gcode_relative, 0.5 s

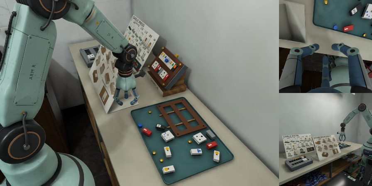R 222 -378 168, 1 1 -100, -97 25 0, 40, tips 0 -28 147, 24 14 146, -24 14 147. Base. Camera -458 -211 792, 73 -25 -64, -32 -95 0

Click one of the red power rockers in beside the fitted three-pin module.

G91 G1 X-84.9 Y-100.4 Z-24.6 A-0.1 B0.0 C-4.9 S40.6
